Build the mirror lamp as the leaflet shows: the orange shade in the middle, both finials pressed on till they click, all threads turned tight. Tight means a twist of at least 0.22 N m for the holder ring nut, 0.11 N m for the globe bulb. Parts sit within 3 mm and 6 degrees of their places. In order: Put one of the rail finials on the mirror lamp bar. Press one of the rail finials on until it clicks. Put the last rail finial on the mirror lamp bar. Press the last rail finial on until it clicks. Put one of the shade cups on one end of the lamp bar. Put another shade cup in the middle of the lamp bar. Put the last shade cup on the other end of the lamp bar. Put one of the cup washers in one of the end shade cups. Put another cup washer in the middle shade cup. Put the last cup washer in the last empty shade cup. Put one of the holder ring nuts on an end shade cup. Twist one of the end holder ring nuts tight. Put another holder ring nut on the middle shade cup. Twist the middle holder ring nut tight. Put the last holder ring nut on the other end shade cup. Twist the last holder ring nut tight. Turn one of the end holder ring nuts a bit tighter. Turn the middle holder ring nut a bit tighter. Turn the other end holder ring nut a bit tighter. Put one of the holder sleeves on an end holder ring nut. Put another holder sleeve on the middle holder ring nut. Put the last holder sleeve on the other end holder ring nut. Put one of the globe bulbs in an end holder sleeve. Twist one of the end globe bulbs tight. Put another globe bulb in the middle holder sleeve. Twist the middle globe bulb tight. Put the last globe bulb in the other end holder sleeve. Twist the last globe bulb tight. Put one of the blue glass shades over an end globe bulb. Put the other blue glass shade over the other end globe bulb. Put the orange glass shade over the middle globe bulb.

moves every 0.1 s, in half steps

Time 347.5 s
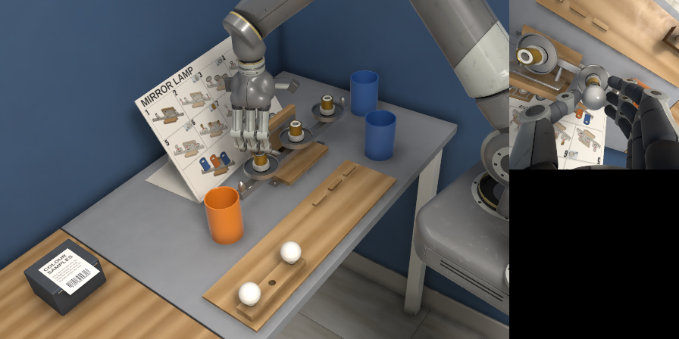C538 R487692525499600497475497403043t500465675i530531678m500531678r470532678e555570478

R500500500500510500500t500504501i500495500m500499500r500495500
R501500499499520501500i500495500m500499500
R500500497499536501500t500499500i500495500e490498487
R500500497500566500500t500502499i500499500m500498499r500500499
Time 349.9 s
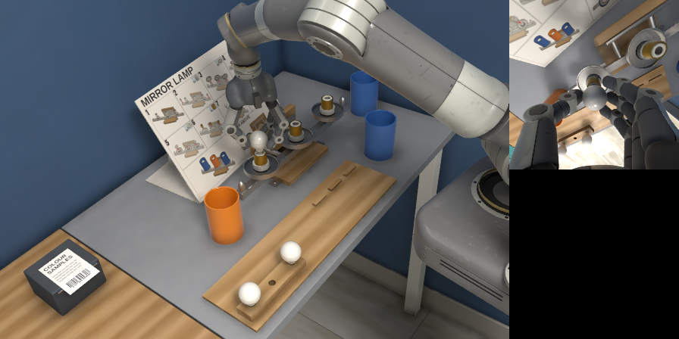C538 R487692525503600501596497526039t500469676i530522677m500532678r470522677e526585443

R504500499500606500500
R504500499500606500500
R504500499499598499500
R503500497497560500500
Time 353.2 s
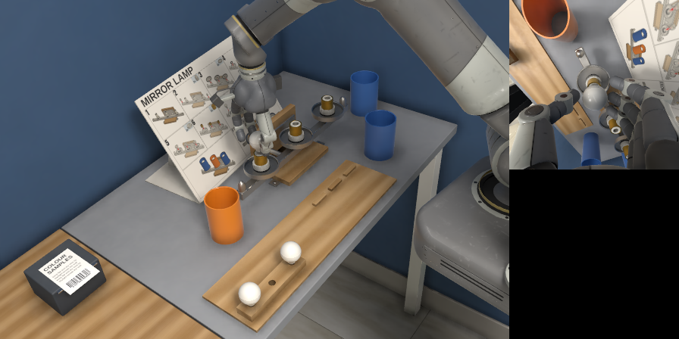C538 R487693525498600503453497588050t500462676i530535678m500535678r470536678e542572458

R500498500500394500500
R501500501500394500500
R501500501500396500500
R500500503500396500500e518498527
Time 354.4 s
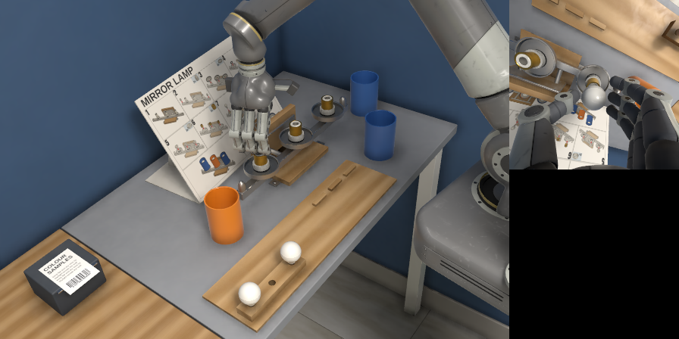C538 R488692525499600497473497404050t500462676i530535678m500535678r470536678e555570478

hold
hold
Rt500501500i500499500r500499500
R500500500500502500500t500510500i500491500m500491500r500491500
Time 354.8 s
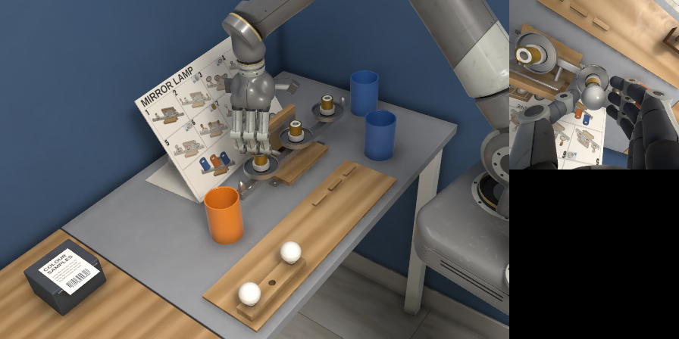C538 R487692525499600497476497403050t500462676i530535678m500535678r470536678e555570478

R500500500500504500500t500502500i500499500m500499500r500499500
R500500500500506500500t500506499i500497500m500497500r500498500
R501500499500510500500t500507497i500498499m500498499r500498499
R501500499500522500500t500509497i500496499m500496499r500496499e493498490
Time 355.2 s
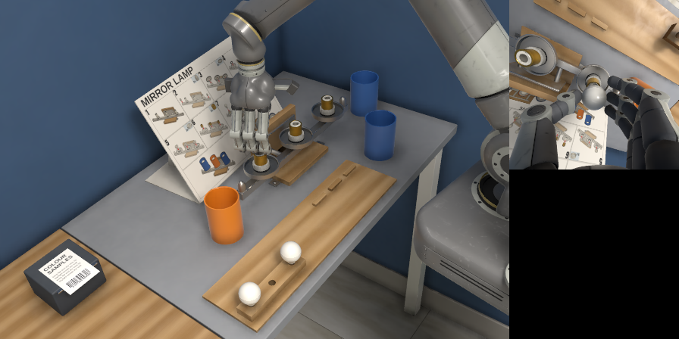C538 R487693525499600497472497404043t500466676i530531678m500532678r470532678e555570478

R500500497499536501500t500510498i500495499m500494499r500495499
R500498497500564500500
R500498497500592500500
R499500496500604500500t500509498i500498500m500492499r500498500
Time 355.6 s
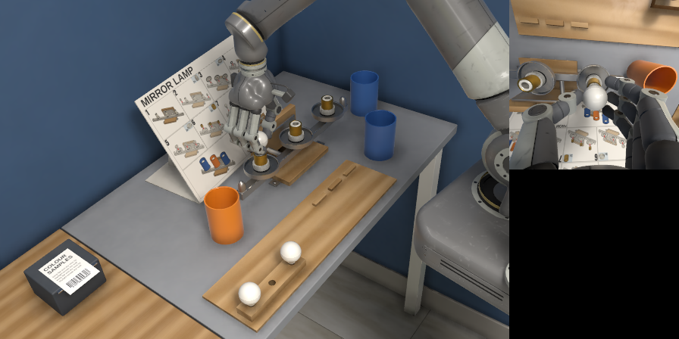C538 R488693526498600497430497429040t500469676i530526677m500532678r470527677e553570474

R499500496500606500500r500498500
R497500497500606500500e481500466
R497500497500606500500
R497500497500606500500
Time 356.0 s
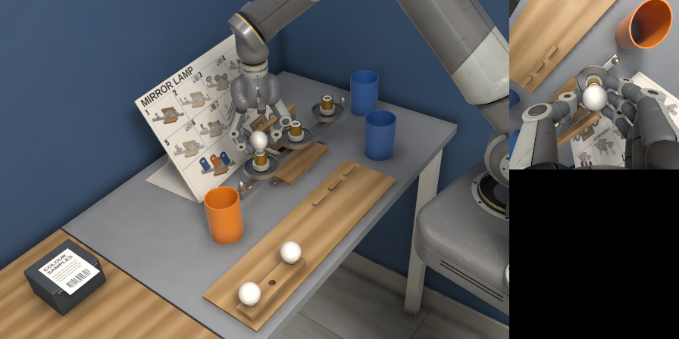C538 R488693525497600500400497502040t500469676i530525677m500532678r470525677e549570468

R499500499500606500500m500492498
R499500499500606500500
R497500500500606500500e471510461
R497500500500604500500
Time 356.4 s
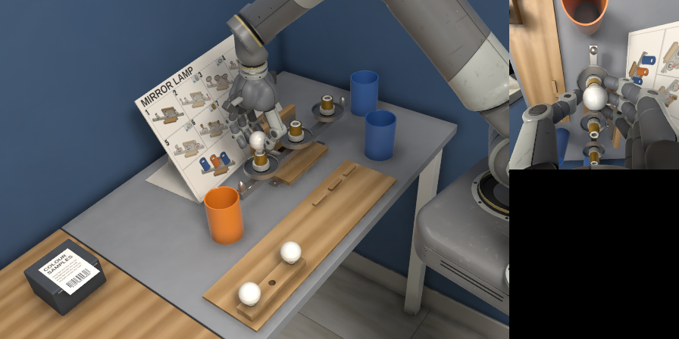C538 R488693525497600502426497567040t500469676i530525677m500532678r470525677e544571460

R497500500501604499500
R499500501501604499500
R499500501500604500500
R501500501500604500500
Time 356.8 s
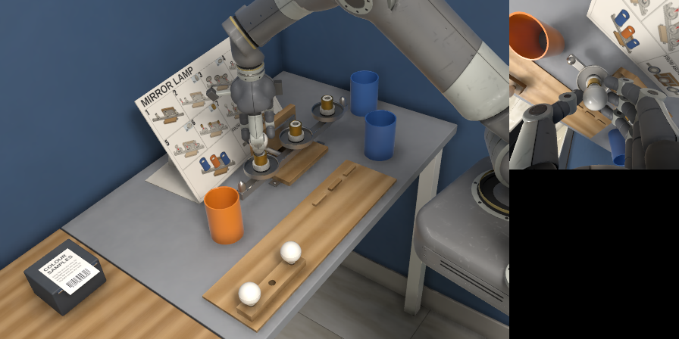C538 R487693525500600503508497600040t500469676i530525677m500532678r470525677e537575453

R501500501500606500500e464528465
R501500501500606500500
R501500501500604500500
R504500502500604500500t500509498i500499500m500490498r500499500
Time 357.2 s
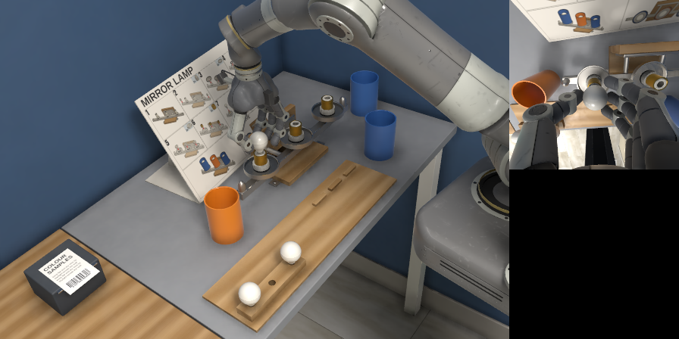C538 R487693525502600502578497562040t500469676i530525677m500532678r470525677e530581446

R503500500500604500500
R503500500500604500500
R503500500499604499500
R504500499499606499500e467548477
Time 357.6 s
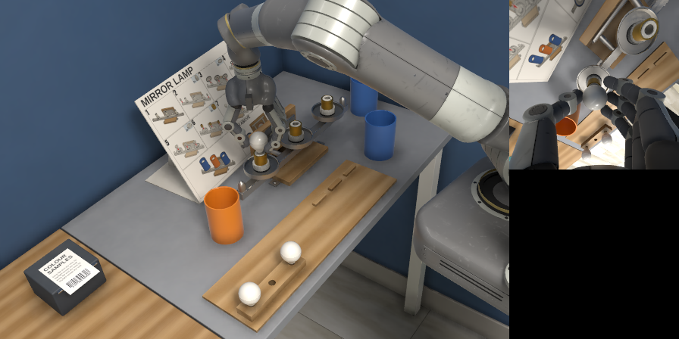C538 R487693525503600500599497486040t500469676i530524677m500532678r470524677e523590441

R504500499500598500500
R503500497500560500500
hold
hold
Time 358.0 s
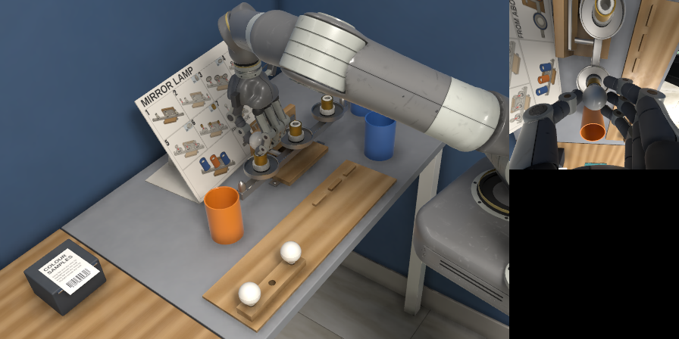C538 R487693526503600498581497442040t500469676i530524677m500532678r470524677e519596438

R503500497
R501500499500500500500
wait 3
R500500500500500500500
hold
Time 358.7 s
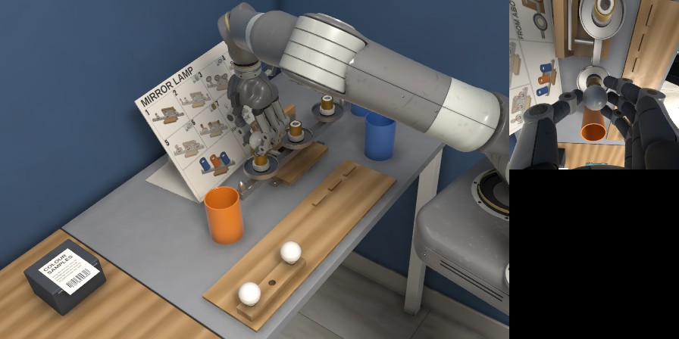C538 R487693526503600499581497441040t500469676i530524677m500532678r470524677e518596438

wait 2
Rm500491498
R503500497500496500500t500504499m500496499
R504500496500492500500t500499500m500501500
R504500496499480499500t500498500i500502500m500502500r500502500
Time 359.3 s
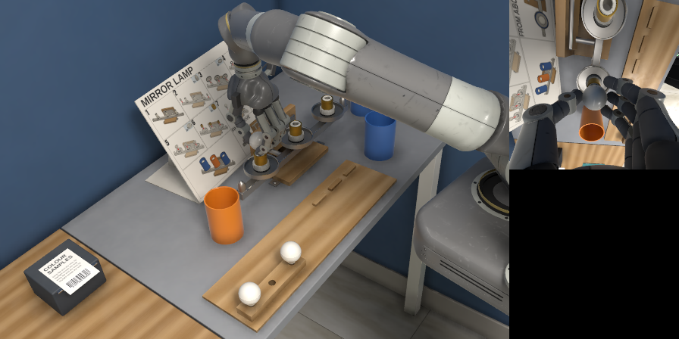C538 R487693525503600499584497446042t500467676i530524677m500533678r470524677e519596438

R503500497499464499500t500498500i500504500m500503500r500504500
R501500499500434500500t500497500i500505500m500504500r500505500
R501500499500408500500t500495500i500508501m500505500r500508501
R500498500500396500500i500507501m500501500r500507501
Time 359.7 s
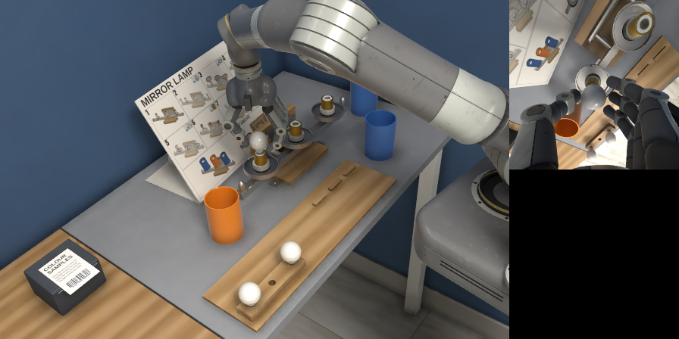C538 R487693525504600500599496489049t500464676i530529677m500537678r470530677e523590441

R500498500500394500500t500498500i500506501
R500500500500396500500r500503500
R500500500500396500500r500502500
R500498500500394500500m500499500
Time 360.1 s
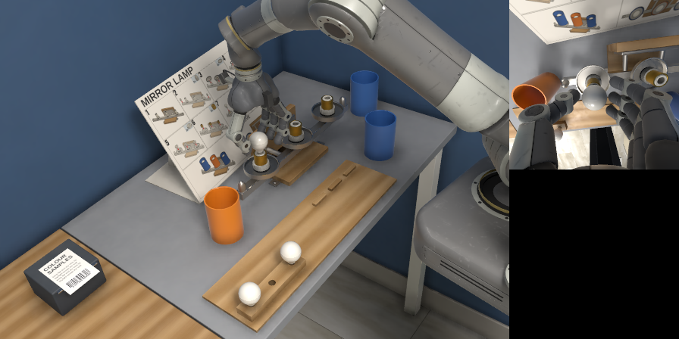C538 R487693525503600503568496573051t500462676i530535678m500537678r470535678e530581447

R503498500499396501500e532472528
R503500500500396500500
R500500500500394500500
R500498500500394500500
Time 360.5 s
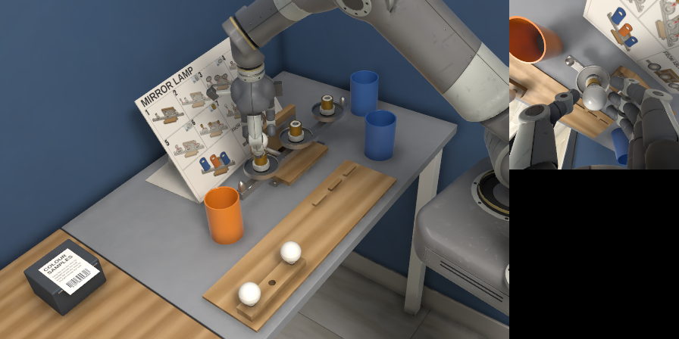C538 R487693525500600504503496600051t500462676i530535678m500536678r470535678e538575453

R501500501500396500500
R500500500500396500500
R500498500500396500500
R503500500499396499500
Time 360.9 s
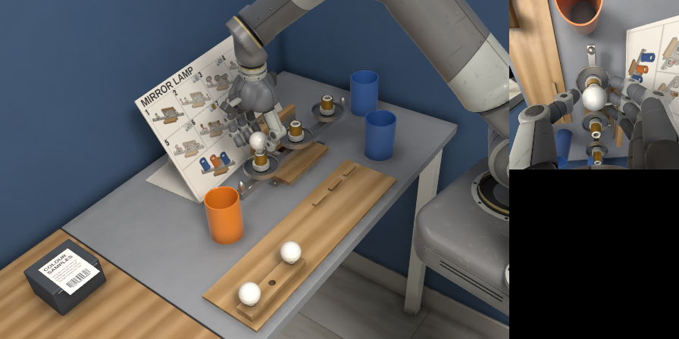C538 R487693525497600503423496563051t500462676i530535678m500536678r470535678e545571461

R501500501499394499500
R499500501500394500500e519496529
R500500500500396500500
R501500499500396500500
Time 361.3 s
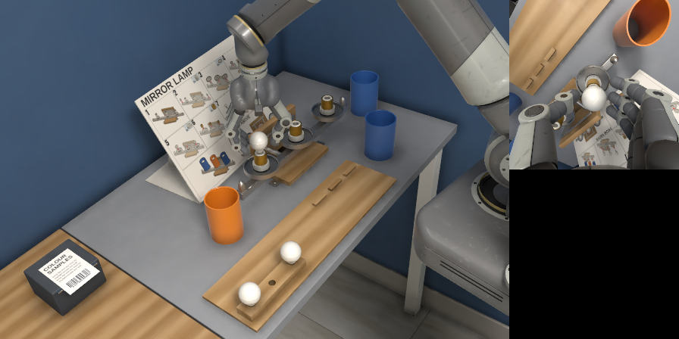C538 R487693525497600500400497497051t500462676i530535678m500536678r470535678e549570468

R501498501499394501500
R500498503499394499500
R499500501500396500500
R499502499500396500500e509504521
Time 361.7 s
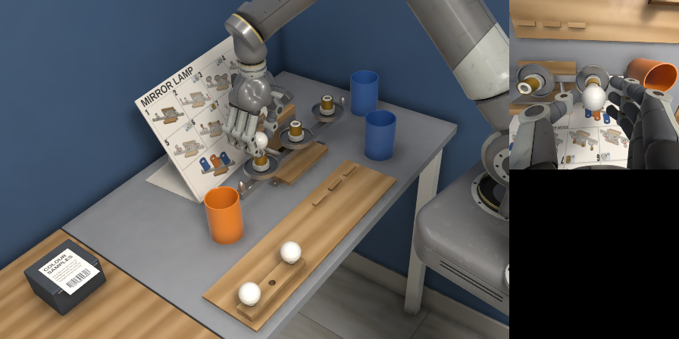C538 R487693525498600497434497425051t500462676i530535678m500536678r470535678e554570475

R500500500500402500500
R500500500500440500500
hold
hold
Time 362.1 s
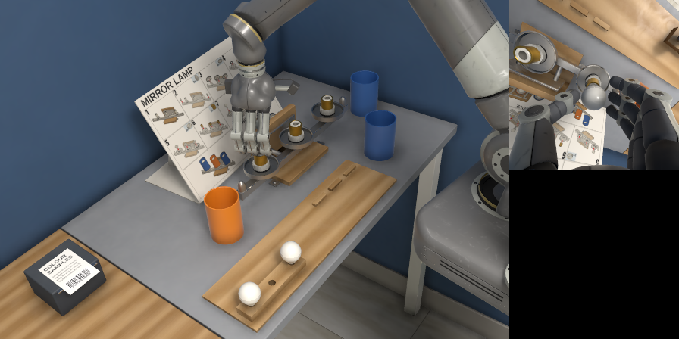C538 R487693525499600497476497403051t500462676i530535678m500536678r470535678e555571478

hold
Rt500509500i500491500m500491500r500492501
R500500500500504500500t500513500i500488500m500487500r500488501
R500500500500508500500t500513500i500488500m500487500r500488500
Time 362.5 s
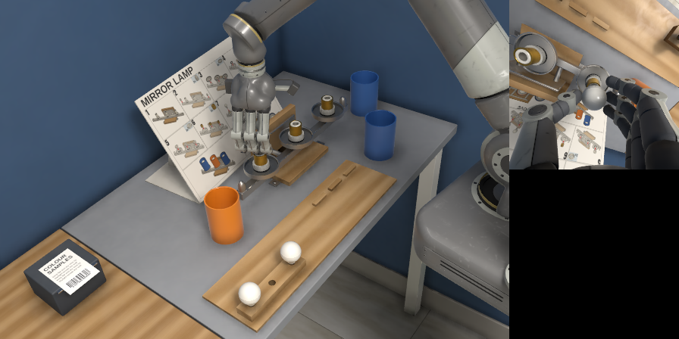C538 R487693525499600497474497403040t500467677i530529678m500530679r470530679e555571478

R500500497500510500500t500503498i500501499m500500499r500501499
R500500497500520500500t500508496i500502498m500497497r500502498
R500500497500536500500t500514494i500499498m500493496r500500498
R500500497500564500500t500515495r500497499
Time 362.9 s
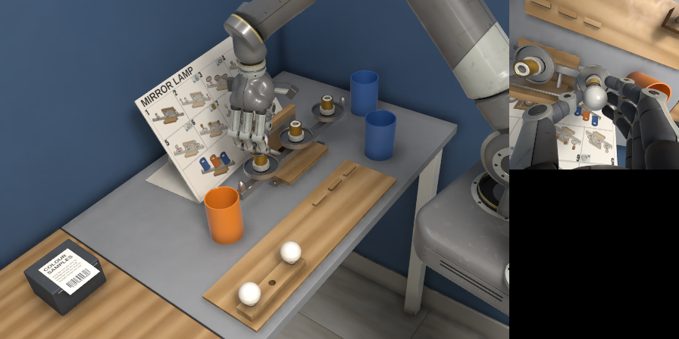C538 R488693526499600497458497409038t500469676i530526677m500530678r470527677e554570477

R500498497500592500500t500515495i500495499m500490498r500495499
R499496496500604500500
R499496496500604500500t500514496m500488498
R497496497500604500500r500498500e481496466
